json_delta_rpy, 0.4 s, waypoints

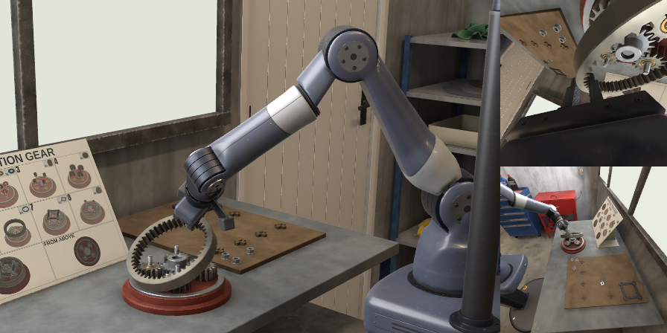R 535 237 146, 56 -47 -68, 5 84 -54, 19. Base. Camera -532 1414 673, 60 -76 -25, -78 -62 2

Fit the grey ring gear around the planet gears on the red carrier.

{"arm": {"position": {"x": -1.7, "y": -19.1, "z": -38.2}, "rotation": {"roll": 14.3, "pitch": -0.7, "yaw": -0.1}, "grip": 0.00}, "base": {"forward": 0.0, "left": 0.1, "turn_left": 0.0}}
